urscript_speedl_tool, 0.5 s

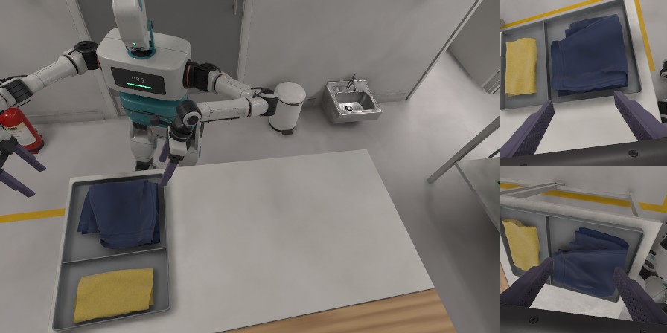R -605 917 515, 39 91 -13, -14 19 97, 100. L -206 919 583, -37 90 -23, -21 16 96, 100. Base. Camera 1194, 9 83 56, 99 -11 0

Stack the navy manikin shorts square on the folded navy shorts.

halt
